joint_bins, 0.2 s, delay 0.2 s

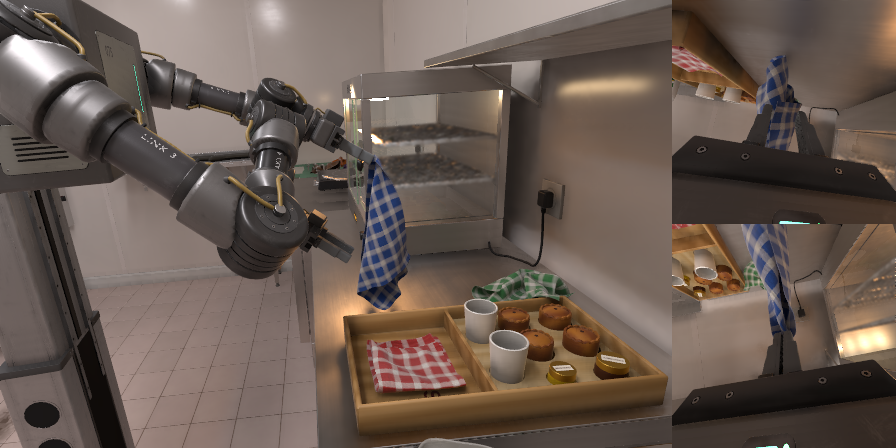R joints 46 13 -56 123 -8 -106 65, 569 -65 333, 84 -2 -54, 2 100 0, 2. L joints 74 7 -125 105 -5 -73 120, 523 -29 120, 78 -30 -56, 36 93 0, 33. Torso joints 945. Base. Camera 363 -861 456, 16 94 -30, 98 -19 -7

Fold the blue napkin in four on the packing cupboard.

128 128 128 128 128 128 128 5 126 126 130 121 127 133 127 77 128 128 128 128
